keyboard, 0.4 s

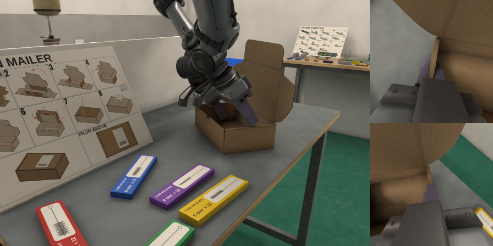R 180 258 744, 58 81 6, 25 -12 -96, 0. L 127 316 968, 52 82 25, 29 10 -95, 16. Base. Camera 1099, 0 34 94, 100 -1 0

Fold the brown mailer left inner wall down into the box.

L> f12 z14
